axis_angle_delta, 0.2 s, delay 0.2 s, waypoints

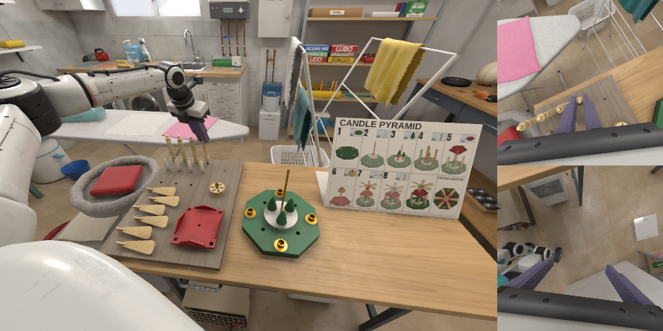R 222 -458 133, 0 0 -100, 1 -100 0, 128. L 580 518 146, 34 4 -94, 13 -99 0, 17. Base. Head 31 39. Camera 143 45 510, 66 40 -63, 52 -85 0

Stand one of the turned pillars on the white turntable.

right position: 0.0 0.0 0.0; rotation: -0.23 0.07 -0.97 0.6
left position: -0.7 -3.3 3.4; rotation: 0.68 -0.55 0.48 0.2; gripper: 0.0
base: 0.0 0.0 0.0
head: -0.1 0.0
